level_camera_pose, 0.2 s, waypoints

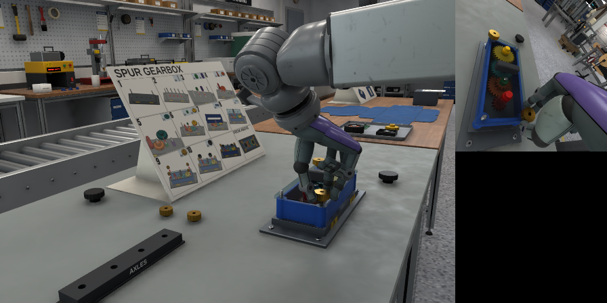R 142 212 553, 0 100 0, 91 0 42, 21, tips 14 29 122, 24 65 123, 5 64 123, -8 29 65, -18 31 56. Base. Camera 1137, -1 25 97, 100 2 0
R536553388500600500591500542021t500500500i500500500m500500500r500500500l500500500 B500500500

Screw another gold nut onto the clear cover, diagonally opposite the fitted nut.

R536553388500600500527500596032t500495500i500506500m500506500r499501510l501500506
